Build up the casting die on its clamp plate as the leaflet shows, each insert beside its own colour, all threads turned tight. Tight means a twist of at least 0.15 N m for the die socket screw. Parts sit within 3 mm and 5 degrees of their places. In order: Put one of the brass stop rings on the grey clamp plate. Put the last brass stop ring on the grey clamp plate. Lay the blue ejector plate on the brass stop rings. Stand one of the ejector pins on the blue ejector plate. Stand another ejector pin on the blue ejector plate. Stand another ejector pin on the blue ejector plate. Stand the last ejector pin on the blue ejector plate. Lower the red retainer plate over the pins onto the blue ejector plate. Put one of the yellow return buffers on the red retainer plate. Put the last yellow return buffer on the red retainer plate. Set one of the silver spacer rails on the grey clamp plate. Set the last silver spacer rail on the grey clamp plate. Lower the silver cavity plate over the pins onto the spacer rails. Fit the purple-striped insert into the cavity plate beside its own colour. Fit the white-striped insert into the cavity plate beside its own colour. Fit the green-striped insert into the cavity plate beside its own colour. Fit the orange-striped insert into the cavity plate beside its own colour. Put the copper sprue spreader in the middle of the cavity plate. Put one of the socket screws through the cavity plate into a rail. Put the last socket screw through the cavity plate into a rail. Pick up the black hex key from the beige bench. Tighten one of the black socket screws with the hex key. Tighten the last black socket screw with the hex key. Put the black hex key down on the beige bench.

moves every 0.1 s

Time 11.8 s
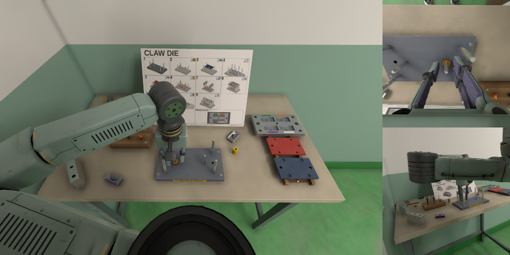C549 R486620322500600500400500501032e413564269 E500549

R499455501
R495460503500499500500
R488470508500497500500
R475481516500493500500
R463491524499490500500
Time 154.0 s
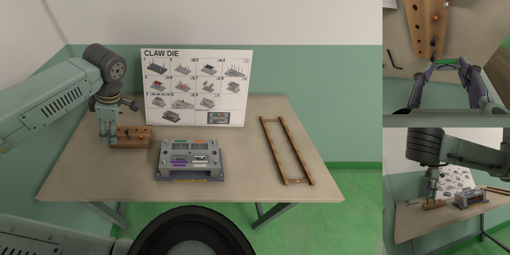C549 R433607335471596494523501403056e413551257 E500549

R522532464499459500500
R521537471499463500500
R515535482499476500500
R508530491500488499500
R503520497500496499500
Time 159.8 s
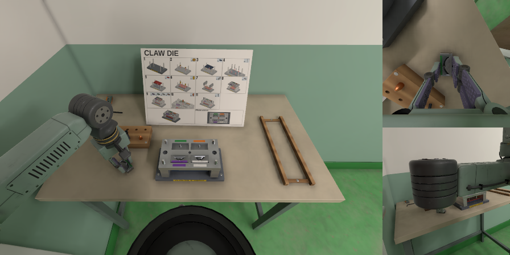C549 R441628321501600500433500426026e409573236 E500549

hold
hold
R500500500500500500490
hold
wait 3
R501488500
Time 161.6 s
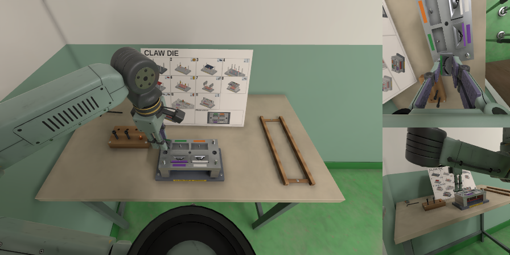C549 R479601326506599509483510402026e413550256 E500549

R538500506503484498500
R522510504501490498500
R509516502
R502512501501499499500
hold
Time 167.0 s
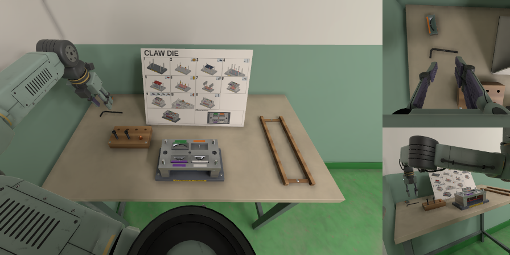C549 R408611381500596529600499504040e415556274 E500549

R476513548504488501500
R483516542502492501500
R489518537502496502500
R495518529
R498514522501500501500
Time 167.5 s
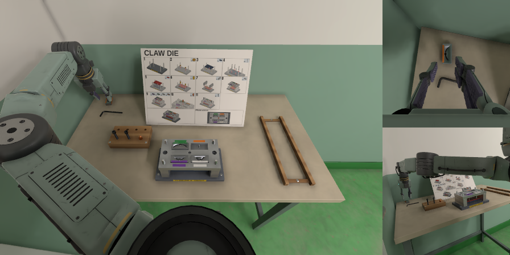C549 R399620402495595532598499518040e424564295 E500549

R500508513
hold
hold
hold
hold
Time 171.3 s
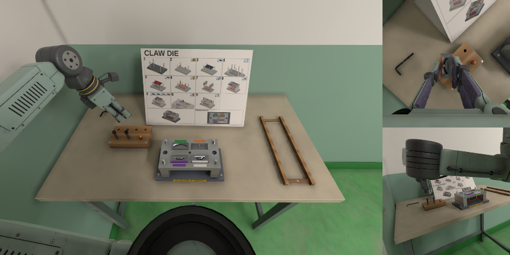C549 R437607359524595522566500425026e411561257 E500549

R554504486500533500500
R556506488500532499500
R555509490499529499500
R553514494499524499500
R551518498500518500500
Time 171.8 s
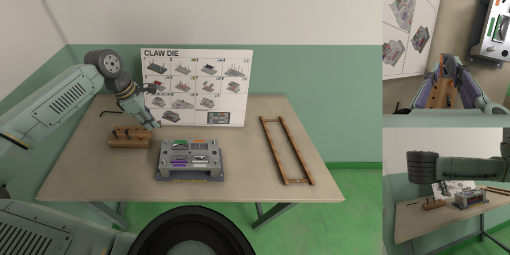C549 R466612353532595505517500401026e412565267 E500549

R548521501500513500500
R543524501500510499500
R528525501501506499500
R514525500
R505520500
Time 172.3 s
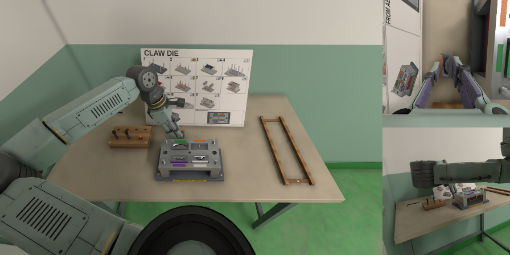C549 R485625353533595500500500400026e414571278 E500549

R500512500500500500500
R499505500
R500501500
hold
hold
R500500500500500500512
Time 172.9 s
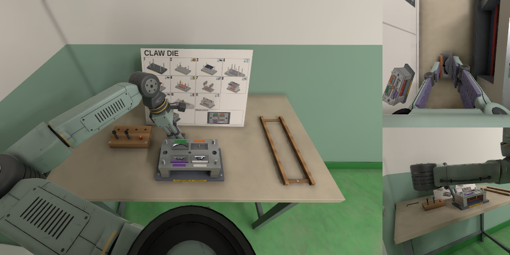C549 R485628353533595500500500400026e414573278 E500549

hold
hold
hold
hold
hold
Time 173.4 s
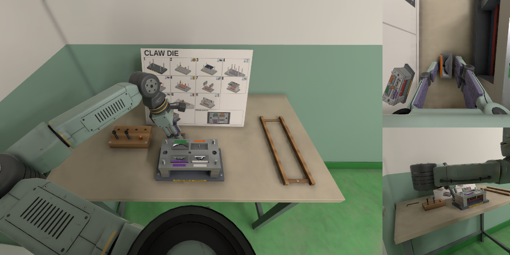C549 R485628353533595500500500400038e414573278 E500549

R500499500500500506500
R501499500500500512500
R503499500500501516500
R503499500500501516500
R502499500499500515500
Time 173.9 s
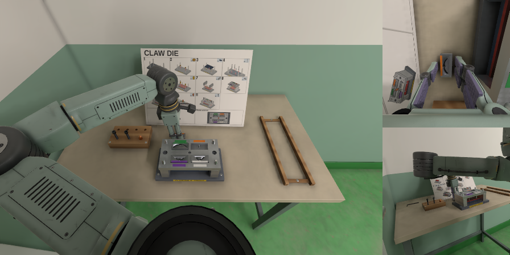C549 R486628353509600500499500400038e419563286 E500549

R501499500500500512500
R501499500500500507500
hold
hold
hold
R499500500500500500480
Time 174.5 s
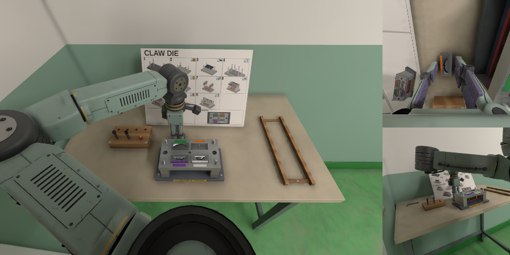C549 R487628353500600500500500400038e422558290 E500549

hold
R500500500
hold
hold
hold
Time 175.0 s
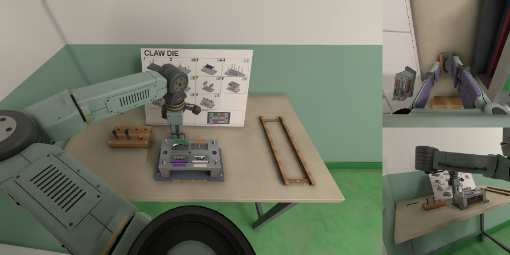C549 R486628353500600500500500400026e422558290 E500549

hold
hold
R500489500
R500476500
R500466500
R502461497
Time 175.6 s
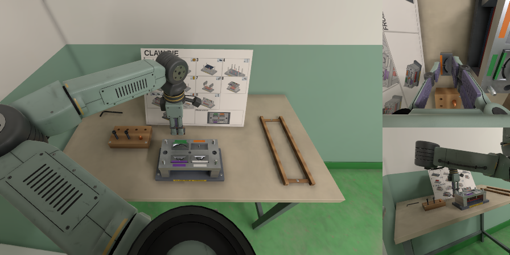C549 R487616353500600500500500400026e422554289 E500549

R510463487502500499500
R519471476503500498500
R526478467504500498500
R530485463505500498500
R530490462505500497500
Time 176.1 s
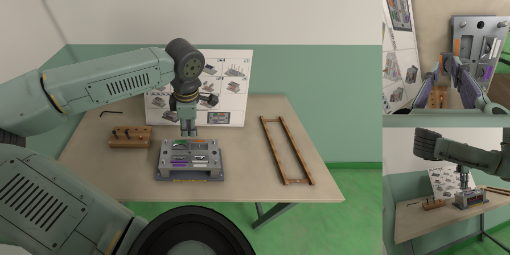C549 R499603337503600508500508400026e422545282 E500549

R526495465504501497500
R519504475
R511510486501500499500
R505508494
R502503498500500499500
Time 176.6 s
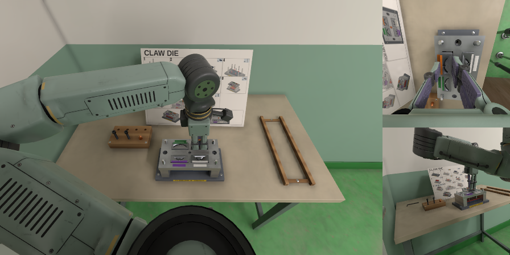C549 R506606328506599512499512401026e421544280 E500549

hold
hold
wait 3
R500501500
R500502500500499500500
R500503500
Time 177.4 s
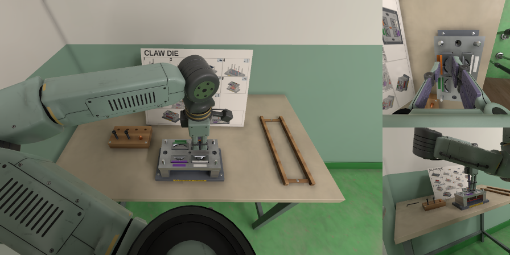C549 R506606328506599512500512401026e421545281 E500549

R499502500
R498501499
R497501498
R498501498
R499502499
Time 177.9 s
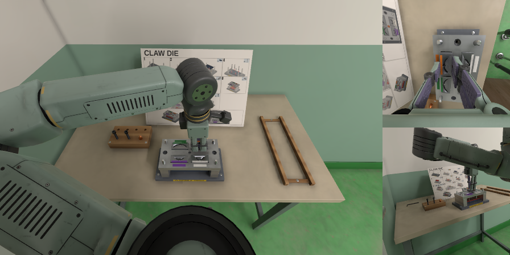C549 R505607327506599512500512401026e421545280 E500549

R500503500497500502500
R500503501494500503500
R501503502493500504500
R501504502494500503500e507503517
R500504501496500502500e504510514
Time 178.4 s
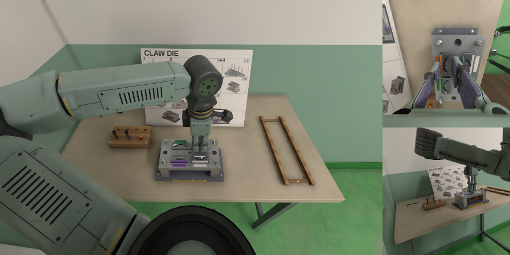C549 R506609328502600504499504400026e424545286 E500549

R500503501497500501500e501512510
Re501507506
hold
hold
hold
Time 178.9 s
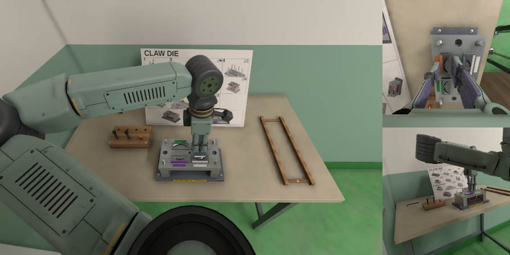C549 R506610328501600500499500400026e424548289 E500549

R500501500500500500510
R500501500500500500508
hold
hold
hold
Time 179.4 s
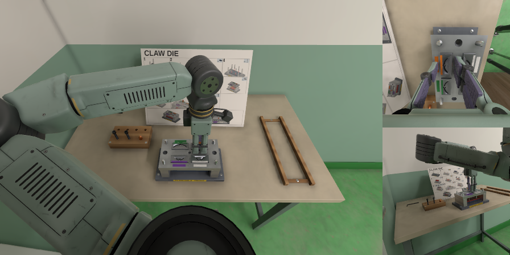C549 R506610328500600500499500400036e424548289 E500549

hold
hold
hold
hold
R500495500
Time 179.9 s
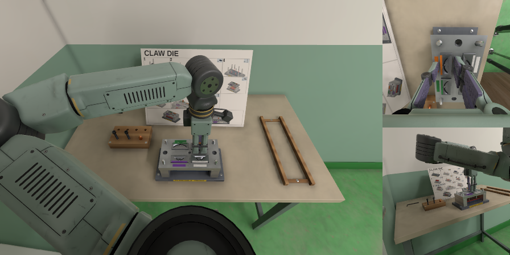C549 R506610328500600500499500400034e424548289 E500549

R500491500
R500494500
R500498500
hold
hold
R494491502500500500492
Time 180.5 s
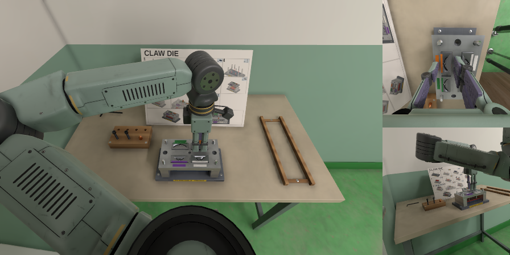C549 R506607328501600500499500400034e424547289 E500549

R486483505
R472485509
R460491513
R455498514
R452502515
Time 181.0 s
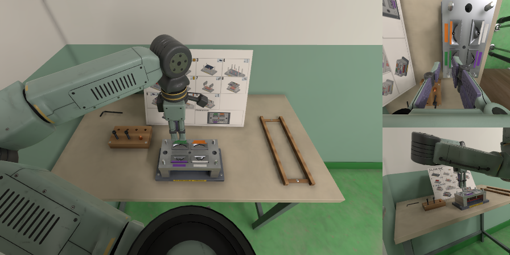C549 R487602335501600500499500400026e418550278 E500549

R452505515500500501500
R453507515
R453509515
R453511516
R456513515
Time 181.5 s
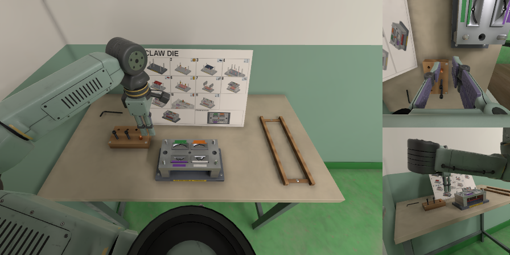C549 R461606343501600500499500400026e413557268 E500549

R460516513
R472518509
R487518505
R496511502
R499503500
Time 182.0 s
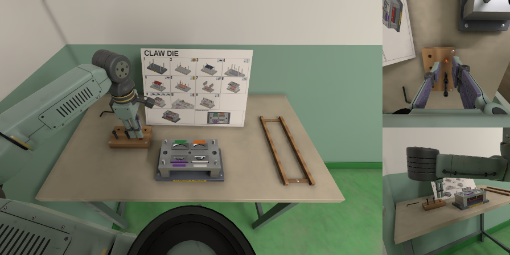C549 R451614346501600500499500400026e412562265 E500549

R500500500
hold
hold
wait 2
R501509500
R502517501
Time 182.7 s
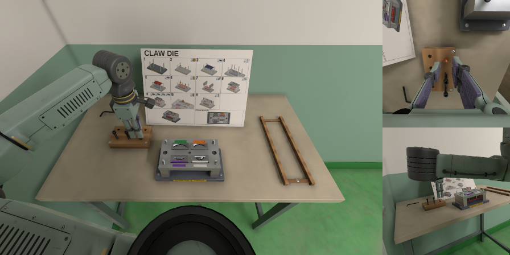C549 R451615346500600500499500400026e412563265 E500549

R501519501
R501516500
R500509500
hold
R500500500
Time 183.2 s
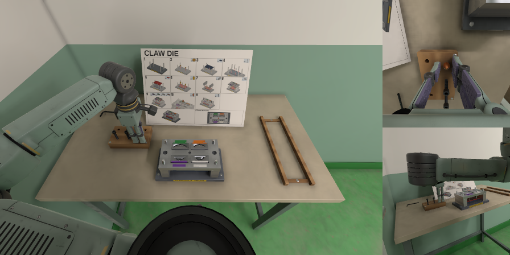C549 R451622346500600500499500400026e411566265 E500549

hold
R500500500500500500482
hold
hold
hold
hold
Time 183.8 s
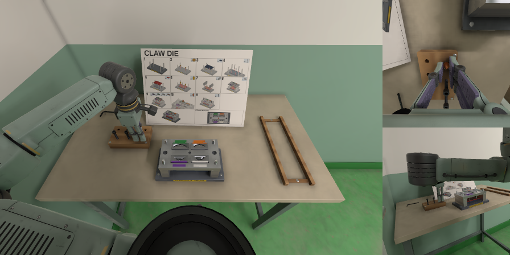C549 R451622346500600500499500400012e411566265 E500549

hold
R500500500500500500495
hold
hold
hold
hold
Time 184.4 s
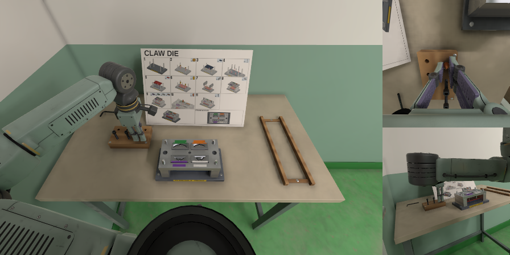C549 R451622346500600500499500400012e411566265 E500549

R500491500
R500482500
R500473500
R502466499
R511467494
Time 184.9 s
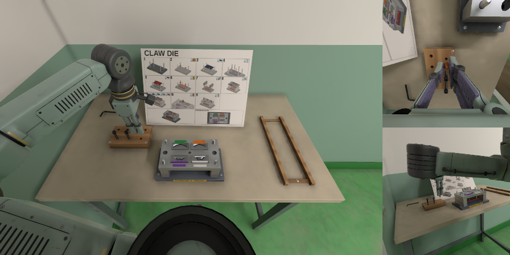C549 R452609346500600500500500400012e412560265 E500549

R521471489
R532479484
R541486479
R546492477
R547496477
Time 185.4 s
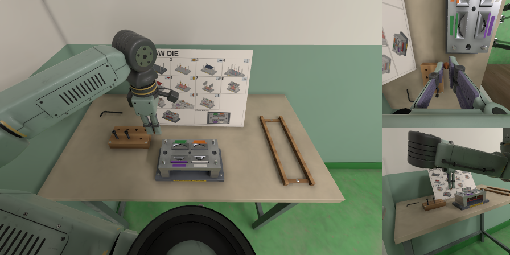C549 R472600336499600501499501400012e414553267 E500549

R547498477
R547500477
R546503477
R541507479
R530513485
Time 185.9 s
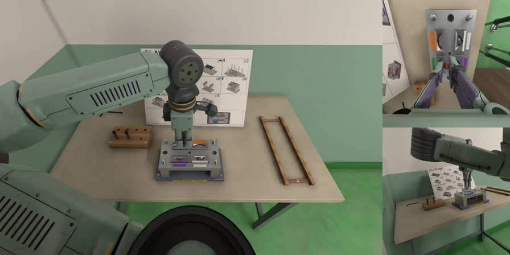C549 R496602324499600500499500400012e419547275 E500549

R517516492
R506510497
hold
hold
hold
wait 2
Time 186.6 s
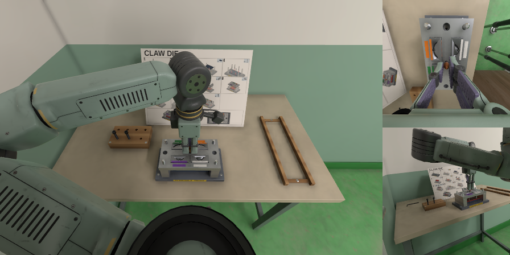C549 R498605322500600500499500400012e419547278 E500549

hold
R500501501
R500503501
R500506500500501500500
R500507500
R500508500
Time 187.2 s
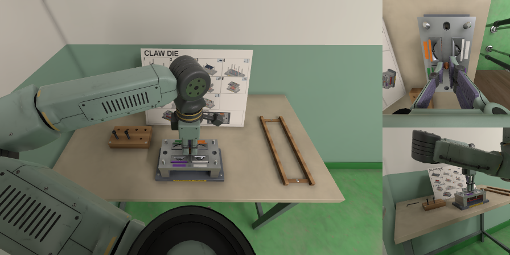C549 R498608322500600500499500400012e419548279 E500549

R500507500
R500504500
hold
hold
R500501500500500500510
hold
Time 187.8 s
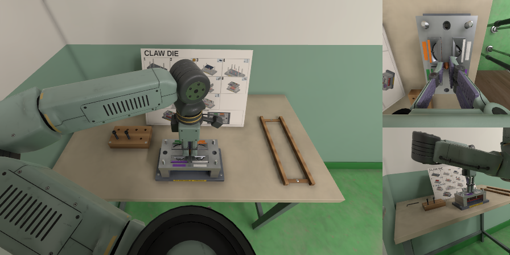C549 R498609322500600500499500400012e419549279 E500549

hold
hold
hold
hold
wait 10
R496490501500500500504
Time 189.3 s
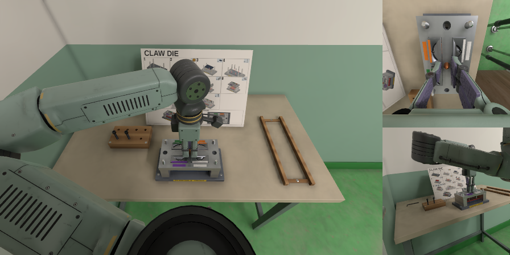C549 R498609323500600500498500400021e419549279 E500549

R489479504
R474477511
R459483516
R451491519
R450496520
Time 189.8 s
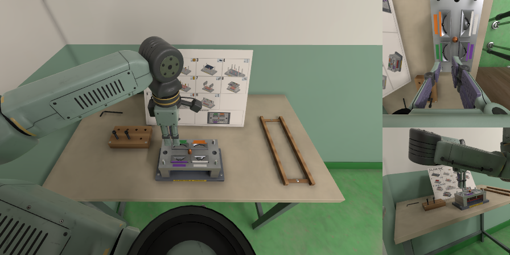C549 R482600329501600500498500400025e415551269 E500549

R449499521
R449501521
R448503521500499501500
R450505521
R451508520
